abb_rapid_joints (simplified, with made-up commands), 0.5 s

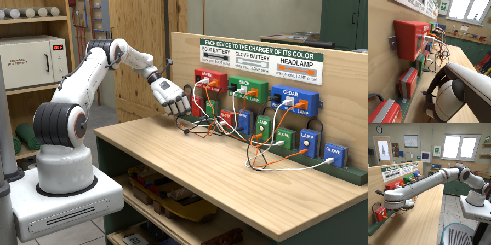R joints -41 60 49 -76 109 118, 715 332 46, 40 -7 -91, -10 -99 3, 0, tips 25 52 155, 26 76 157, 10 64 87, -14 62 78, -32 60 71. Torso joints 517. Base. Camera -312 -1111 570, 55 78 -30, 81 -58 -2
MoveAbsJ [-41.5,60.0,48.8,-76.2,109.0,117.6], v10, fine, tool0;
g_MoveTo 0.0;
Set_thumb [24.5,51.7,154.9];
Set_index [26.2,76.5,157.1];
Set_middle [9.5,64.2,87.5];
Set_ring [-14.4,62.0,78.2];
Set_little [-31.8,60.3,70.9];
Set_torso [516.5];
Set_base [0.0,0.0,0.0];

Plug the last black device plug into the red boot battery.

MoveAbsJ [-41.0,60.3,47.8,-75.8,108.9,115.5], v10, fine, tool0;
g_MoveTo 0.2;
Set_thumb [25.8,63.1,149.7];
Set_index [28.2,65.5,151.0];
Set_middle [9.5,64.1,87.8];
Set_ring [-14.6,62.2,78.6];
Set_little [-31.2,60.0,71.4];
Set_base [0.1,0.0,0.0];
